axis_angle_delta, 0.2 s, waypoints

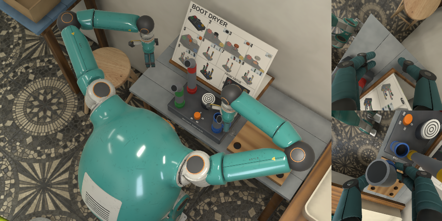R 332 -177 217, 2 0 -100, 87 49 1, 28, tips 0 -22 144, 12 24 146, -12 22 146. L 412 288 152, 0 -1 -100, 76 65 -1, 50, tips 0 34 145, 12 -33 146, -12 -33 147. Base. Camera -292 -485 1701, 31 32 -89, 63 -77 -6

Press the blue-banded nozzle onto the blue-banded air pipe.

right position: 0.6 3.0 1.5; rotation: 0.02 -0.02 1.00 19.5; gripper: 1.3; thumb: 0.0 2.8 -1.3; index: 0.0 -2.6 -1.0; middle: 0.0 -2.2 -0.8
left position: 0.0 0.0 0.0; gripper: 5.0; thumb: 0.0 0.1 0.0; index: 0.0 0.0 0.0; middle: 0.0 0.0 0.0
base: 0.0 0.0 0.0
